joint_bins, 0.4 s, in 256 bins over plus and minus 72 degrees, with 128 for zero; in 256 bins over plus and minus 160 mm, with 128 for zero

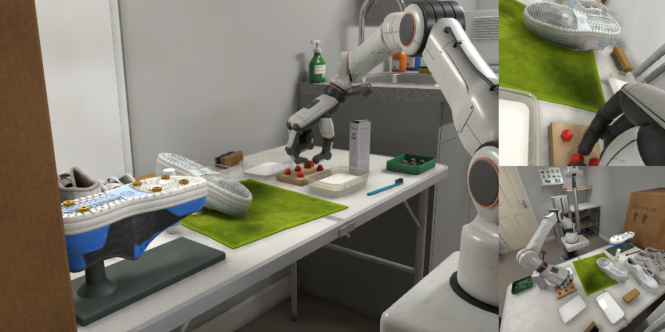R joints 38 45 62 9 94 -133, 652 -300 742, 0 0 -100, 55 84 0, 2, tips 24 49 155, 26 82 157, 9 62 92, -14 58 82, -31 58 74. Torso joints 282. Base. Camera -112 767 1072, 66 -71 -24, -74 -67 -3

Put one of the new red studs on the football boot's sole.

128 127 127 127 130 128 0 128 128 128 128 128 128 128 130 127 128 129 127 128 129 127 128 128 128 128
